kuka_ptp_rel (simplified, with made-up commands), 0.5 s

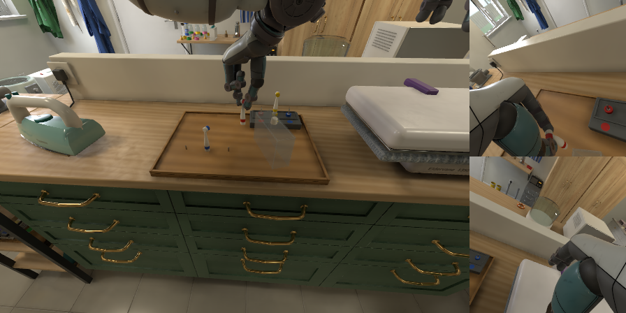R joints 149 48 -75 104 -98 97 -126, 731 -185 320, 0 0 -100, 100 0 0, 119, tips 21 -14 152, 30 130 154, 6 130 155. L joints 159 34 -111 109 89 -107 130, 714 155 134, -2 0 -100, -43 -90 1, 2, tips 21 -41 153, 25 -70 155, 9 -56 78. Torso joints 283. Camera 258 26 341, 73 24 -65, 31 -95 0

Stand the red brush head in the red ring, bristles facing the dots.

R: PTP_REL {A1 -0.11, A2 0.13, A3 -0.02, A4 0.13, A5 -0.02, A6 -0.09, A7 0.02}
L: PTP_REL {A1 -6.32, A2 2.18, A3 5.79, A4 -8.23, A5 -11.73, A6 18.86, A7 -38.99}
L: GRIP(0.0)
L: SET_thumb({thumb_x 1.5, thumb_y 0.3, thumb_z -0.4})
SET_torso({t1 1.1})
